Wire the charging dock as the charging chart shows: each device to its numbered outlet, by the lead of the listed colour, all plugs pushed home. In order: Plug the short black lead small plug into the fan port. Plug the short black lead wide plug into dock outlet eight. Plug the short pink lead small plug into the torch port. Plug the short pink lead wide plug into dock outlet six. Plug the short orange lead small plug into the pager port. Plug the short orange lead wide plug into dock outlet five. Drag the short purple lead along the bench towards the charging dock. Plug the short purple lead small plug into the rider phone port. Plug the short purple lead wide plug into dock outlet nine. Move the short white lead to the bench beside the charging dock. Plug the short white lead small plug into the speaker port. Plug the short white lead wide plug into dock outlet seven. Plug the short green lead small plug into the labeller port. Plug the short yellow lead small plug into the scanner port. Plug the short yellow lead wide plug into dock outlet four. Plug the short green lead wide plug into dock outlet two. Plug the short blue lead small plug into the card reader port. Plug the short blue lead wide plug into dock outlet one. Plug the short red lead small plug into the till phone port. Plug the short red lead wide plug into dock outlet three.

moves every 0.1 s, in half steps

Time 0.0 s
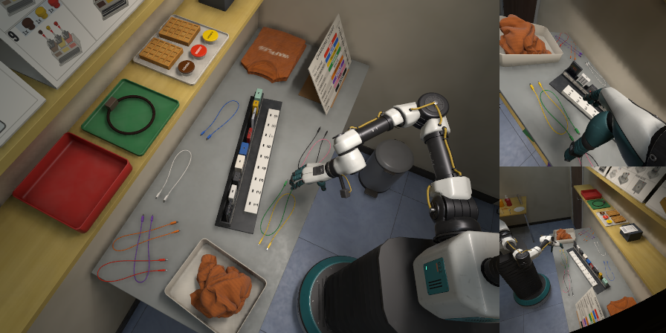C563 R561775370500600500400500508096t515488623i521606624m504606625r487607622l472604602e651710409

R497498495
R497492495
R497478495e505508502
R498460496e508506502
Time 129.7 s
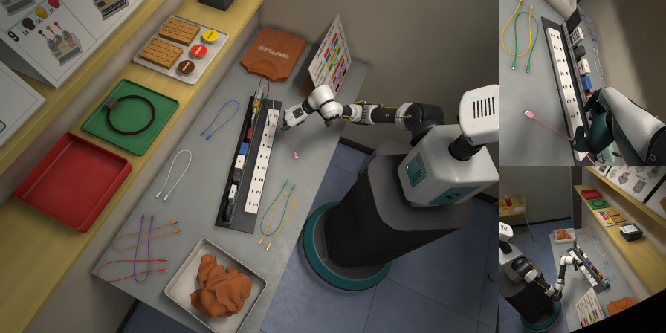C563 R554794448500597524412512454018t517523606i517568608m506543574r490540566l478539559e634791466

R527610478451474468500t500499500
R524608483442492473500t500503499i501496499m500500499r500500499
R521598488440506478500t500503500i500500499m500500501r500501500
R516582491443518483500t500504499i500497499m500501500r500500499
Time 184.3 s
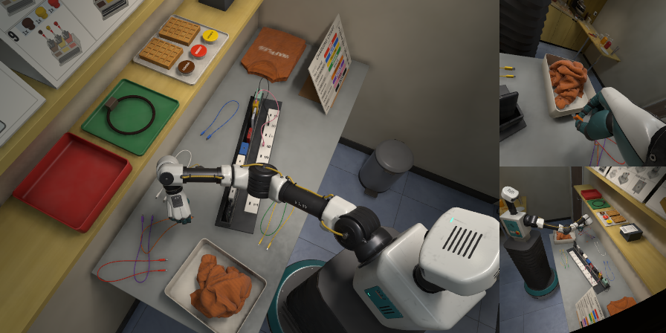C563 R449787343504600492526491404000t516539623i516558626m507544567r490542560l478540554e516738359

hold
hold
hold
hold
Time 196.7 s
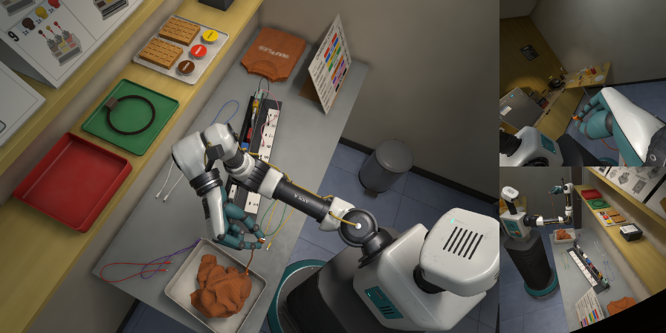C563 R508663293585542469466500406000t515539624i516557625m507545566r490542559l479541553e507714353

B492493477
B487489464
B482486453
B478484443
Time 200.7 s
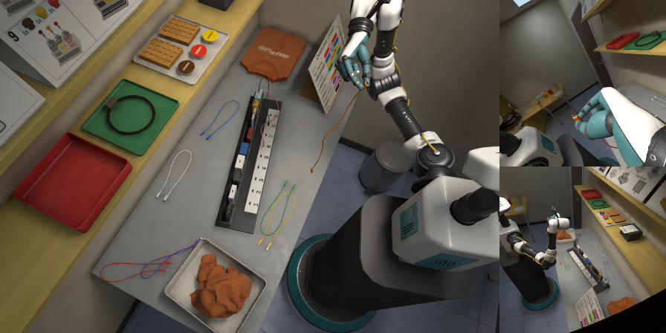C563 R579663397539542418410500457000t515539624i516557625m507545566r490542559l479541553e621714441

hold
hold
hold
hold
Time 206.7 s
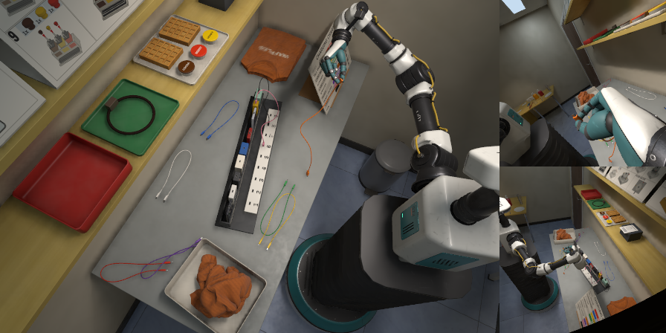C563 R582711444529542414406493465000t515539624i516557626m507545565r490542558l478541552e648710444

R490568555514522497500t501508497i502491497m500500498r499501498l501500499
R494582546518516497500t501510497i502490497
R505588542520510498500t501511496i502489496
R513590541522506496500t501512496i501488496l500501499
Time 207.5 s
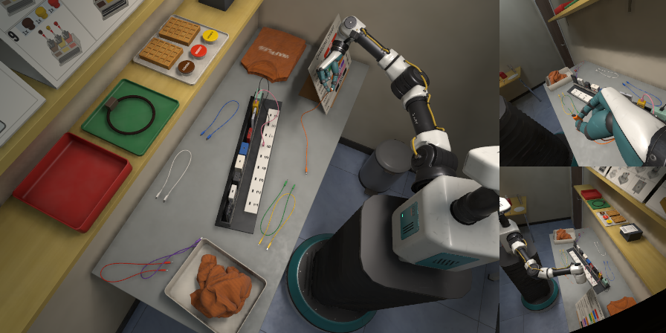C563 R586746464523564426403508477000t515540624i516557626m507544563r489543556l478542551e647716444

R523586536535500489500
R519584540537502489500
R513584543541504489500
R504582546545504489500
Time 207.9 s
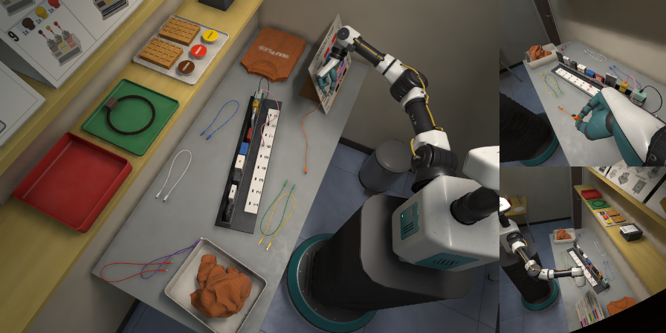C563 R589765474527578444404521482000t515540624i516557626m507544563r489543556l478542551e647719443

R489582541549502494500
R472580530548498498500
R453580512546496502500
R438574493540496503500
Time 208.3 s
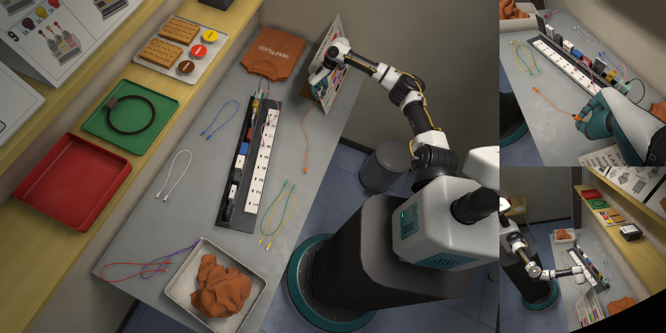C563 R583782481529591471404527488000t515540624i516557626m507544563r489543556l478542551e647724443

R430572474536498505500
R429572460534500503500
R432570449532506502500
R436570441532512502500
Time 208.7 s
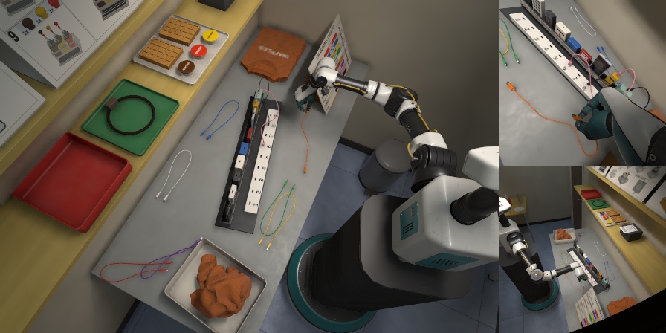C563 R569797474528596491404528496000t515540624i516557626m507544563r489543556l478542551e647737439

R449570440532522501500
R459574439534532503500
R472574444534542507500
R482574448533546513500
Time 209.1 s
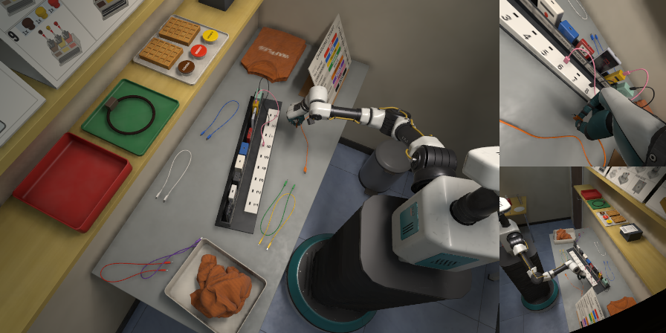C563 R562812464526596507406523524000t515540624i516557626m507544563r489543556l478542551e647755430

R494576447533552517500
R502576444530556522500
R505572442525548520500
R499566442519534516500
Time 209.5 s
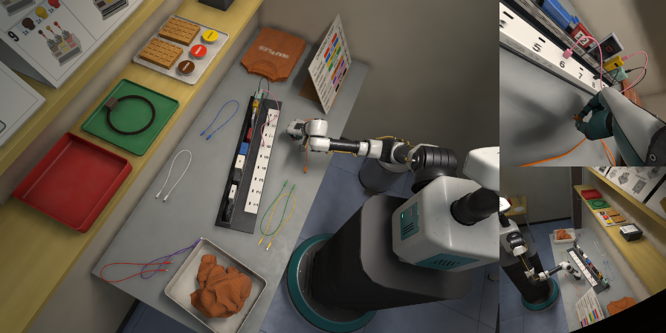C563 R562827454517597517418504557000t515540624i516557626m507544563r489543556l478542551e650776410

R488554447511518509500
R481544456
R482524475t502508497i502491496m499501499
Rt501504499i501495498
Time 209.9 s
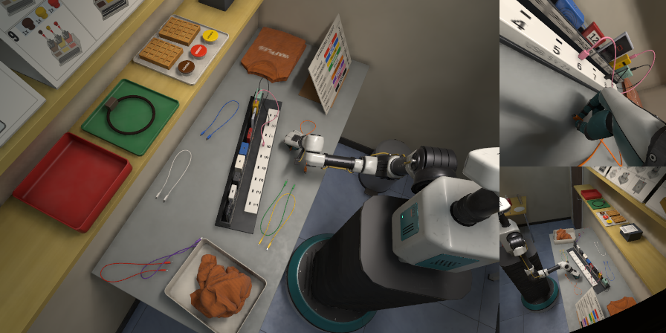C563 R558834447515597520421500561000t516539624i516556625m507545563r489543556l478542551e646785396

Rm500500501r500500501l501499501
R502500498m500499502l501499502
Ri500496499r500499502
Rt501507498i501495499m500500502
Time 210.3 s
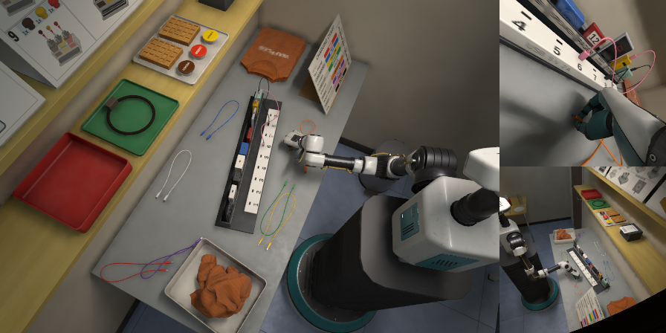C563 R558834447515597520421500561000t516539624i516557625m506544564r490542558l478541553e646785396

Rt501508498i501493498m500500501
Rt501509497i502492497m500500499r500501499l500500499
Rt501510496i502490496r500501498
Rt501511496i502489496
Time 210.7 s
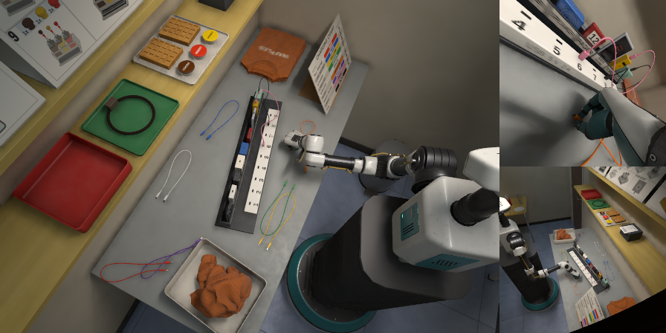C563 R559834447515597520421500561000t516540624i517557625m506544564r490543557l478541552e646785396

Rt501511496i502488496m500501499l500501499
hold
R500500498494500502500t501510496i501489496
R502498502481498513500t501509497m500500499r500500499
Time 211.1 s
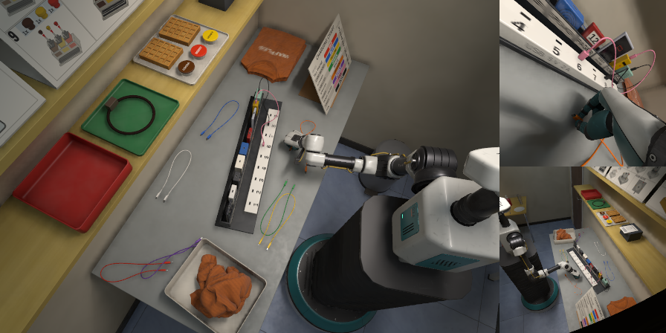C563 R558834447514597518421500561000t516540624i516556625m507545563r490543556l478542551e646785396

R506496506466498523500i501490497
R507494509460498529500i501491497
R506494506458498529500t500509497i501492497
R504494504458496529500
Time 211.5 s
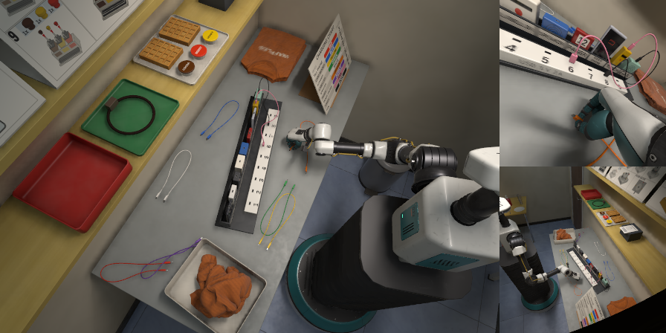C563 R559834448495600491420501559000t516539624i516557625m507545562r490543556l478542551e655776409

R504492504455496531500
R504492506455496531500t501508497
R504494506458498529500
R502496506464498525500
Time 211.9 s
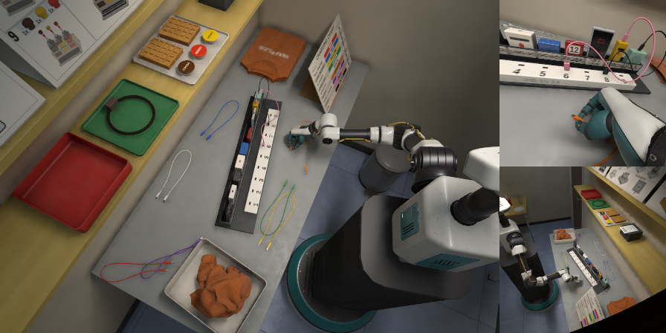C563 R559833448477590463418502557000t516539624i516557625m507545562r490543556l478542551e661765420

R502496504470498522500t501507498i501493498
R502496504472498520500i501494498
R502496502472500520500t500505499i501495499m500500501
R502496502472500520500t500504499i501496499m500499502r500500502l501499501
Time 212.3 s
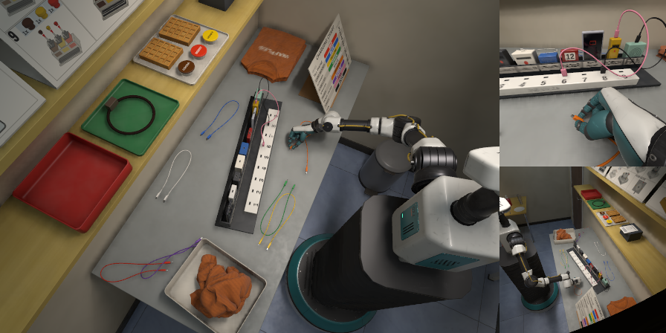C563 R559833449465577447417501556000t516539624i516557626m507545563r490543556l478542551e659760425

R502500500473498518500m500499503r500499503l501499502
R500508502477498514500m500499503l501499503
R498516498483498513500i500495498
R498512496489498507500t500503499i500496499m500500502r500500501
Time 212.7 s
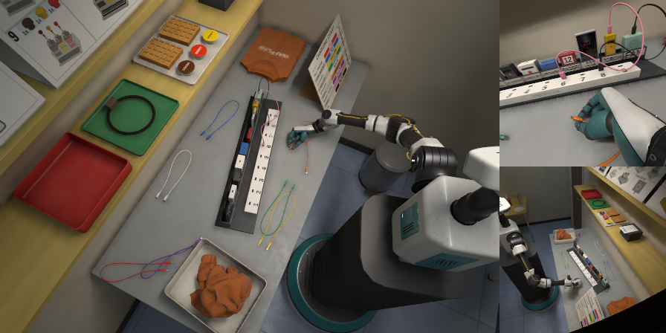C563 R559835449458565437417500555000t516539624i516557625m507544566r490542559l479541554e654761425

hold
Rt500504499r500500501
Rt500505498i501495498
Rt500507498i501494498m500500499
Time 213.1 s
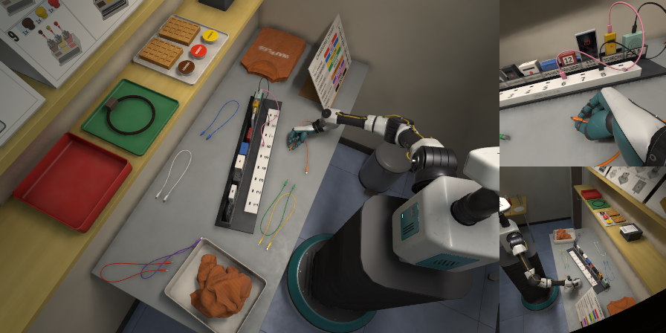C563 R559835449458565436416500555000t516539624i516557625m507544567r490542560l479541554e652762425

Rr500500499l500500499 E509502
Rm500500498r500500498 E533508
Ri501494498 E567517
E602525
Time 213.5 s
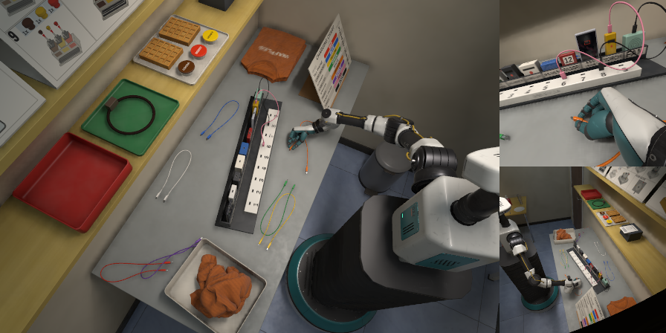C563 R559835449459565436416500555000t516539624i516557625m507544565r490542558l479541553e652762425

E625531
E633532
E623530
E598524
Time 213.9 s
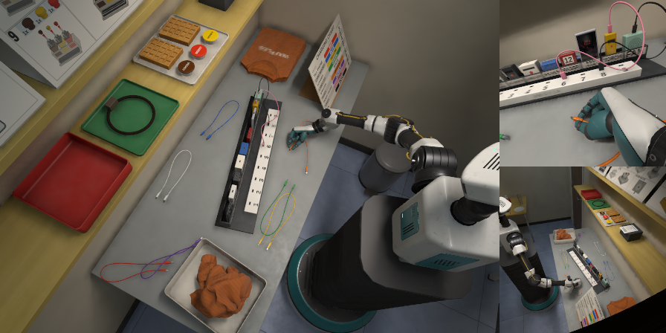C563 R559835449459565436416500555000t516539624i516557625m507544565r490542558l479541553e652762425

E562515
hold
hold
hold
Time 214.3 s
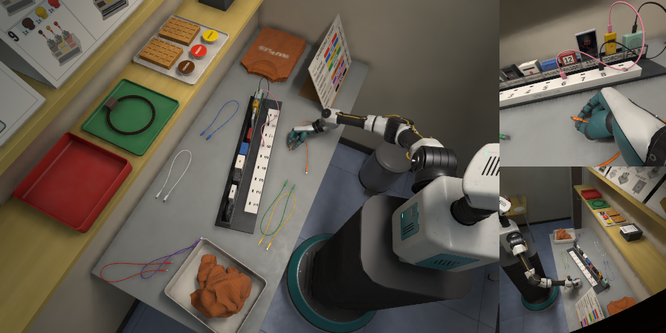C563 R559835449459565436416500555000t516539624i516557625m507544565r490542558l479541553e652762425

hold
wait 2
R498480494510486497500t500508497i501493498m500500499r500501499l500500499
R496460495521472494500t501510496i502491497l500501499
R492438499531460488500t501509497i501491497m500501498r500501498
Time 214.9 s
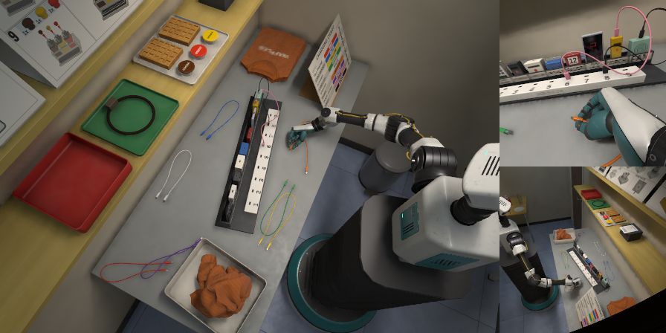C563 R559832449465569437412498547000t515540624i516557626m507544565r490542557l478541552e653760426

R490432503537456486500t501507498i501492498l500501499
R488420507543454484500t501506498i501493498
R487416513546456485500t501507498i501492498
R485410517549462482500t501509497i501491497
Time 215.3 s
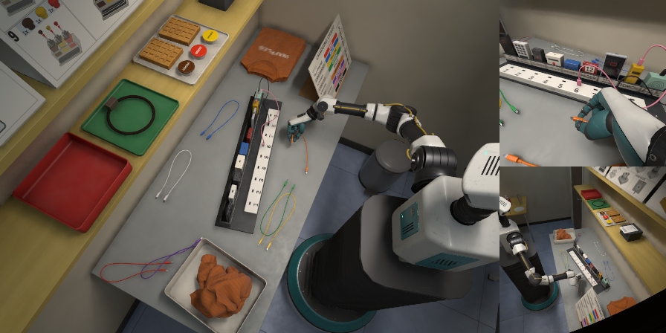C563 R558818451490587452402499518000t516539624i516557626m507545563r490543556l478542551e652751432

R484406522552468483500t501510496i501490496
R482400529558476483500t501509497i502491497
R479396539560482487500t501508497i501493497
R477390545563492490500t501509497i502491497
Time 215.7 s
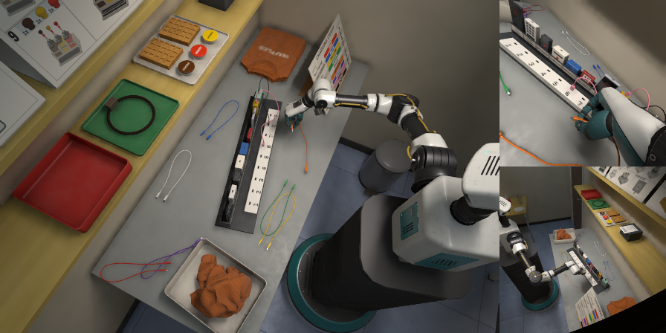C563 R555800459507599489400507501000t516539624i516557626m507545563r490543556l478542551e650742437

R475390552562502495500t501507498i501492498
R473402561559514505500t501508497i502491497
R471418570554522511500t501510497i501490496
R475454569542526518500t501511496i501489495
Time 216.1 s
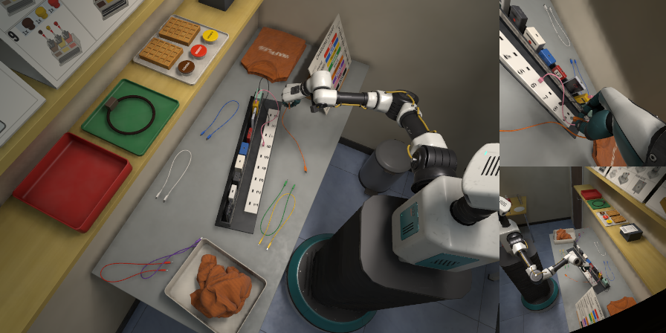C563 R550780473507596528401504511000t516539624i517556626m507545563r490543556l478542551e648741438

R479484564530526520500i501489496
R488500540517516512500
R494502515506508505500
Rt501509497i502491497m500500499
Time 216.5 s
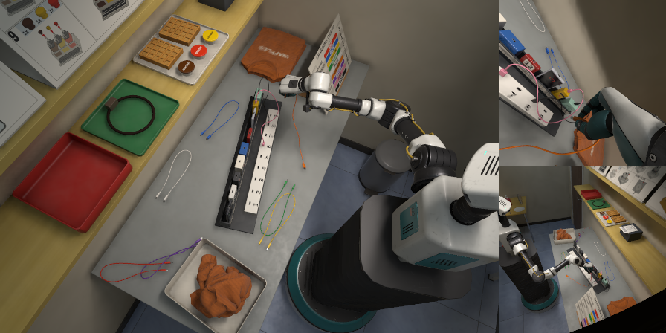C563 R546778482503592540403493523000t516540624i516557625m507545563r490543556l478542551e644749434

Rt501505498i501494498
Rt501504499i501496499m500499501r500500501l500499501
Rm500499502r500499502
Rm500499503l501499502
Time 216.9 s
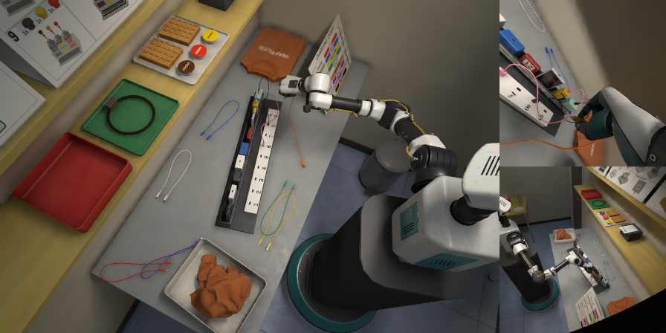C563 R547779482502592540403493523000t516539624i516557626m507544564r490543557l478541552e644749434

Rt500505499
hold
B500500501
B500500510
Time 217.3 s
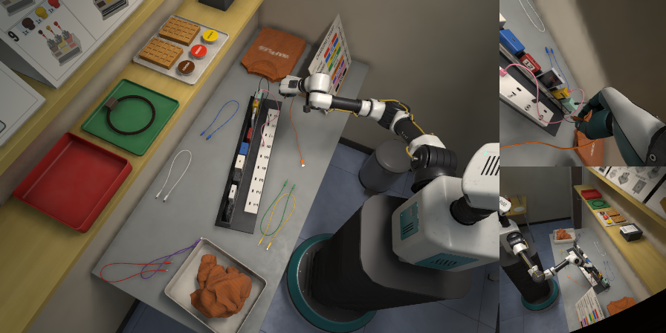C563 R546779482502592540403493523000t516539624i516557626m507544566r490542558l479541553e644749434

B500500527
R499496498 B500500546
B500500558
B500500563
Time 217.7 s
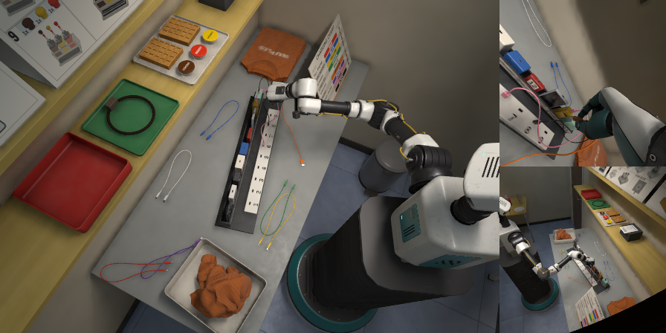C563 R528779471498592540401492512000t516539624i516558626m507544566r490542558l479541553e631749434

B500500559
B500500549
B500500531
hold
